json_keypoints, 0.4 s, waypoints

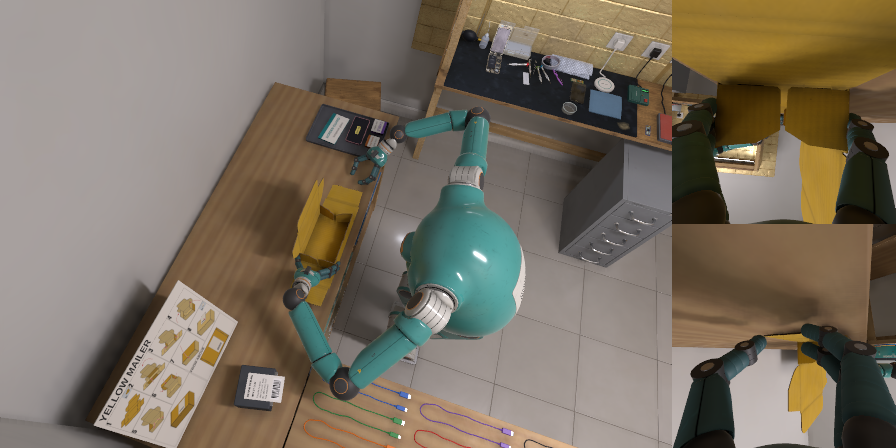R 434 -311 28, 46 67 -58, -83 56 -1, 38, tips 0 -28 145, 12 27 147, -12 27 147. L 459 99 43, -3 -85 -52, 100 0 -6, 126, tips 0 76 145, 12 -77 145, -12 -77 144. Base. Camera 244 689 1510, 12 -45 -88, -94 -33 4
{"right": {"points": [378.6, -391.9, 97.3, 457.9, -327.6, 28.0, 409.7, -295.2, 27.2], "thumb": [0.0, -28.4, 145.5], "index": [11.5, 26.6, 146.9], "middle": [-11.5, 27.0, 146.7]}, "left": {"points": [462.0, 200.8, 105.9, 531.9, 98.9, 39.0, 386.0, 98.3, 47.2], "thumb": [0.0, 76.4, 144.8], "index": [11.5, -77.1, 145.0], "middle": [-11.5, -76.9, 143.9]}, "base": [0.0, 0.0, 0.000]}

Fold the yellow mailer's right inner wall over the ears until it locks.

{"right": {"points": [379.5, -391.7, 96.5, 459.9, -328.2, 27.1, 409.8, -294.4, 26.2], "thumb": [0.0, -29.5, 145.4], "index": [11.5, 27.9, 146.8], "middle": [-11.5, 28.4, 146.6]}, "left": {"points": [493.2, 201.1, 116.7, 539.3, 98.4, 34.7, 406.0, 98.0, 82.5], "thumb": [0.0, 62.3, 149.7], "index": [11.5, -66.0, 149.0], "middle": [-11.5, -66.4, 147.8]}}
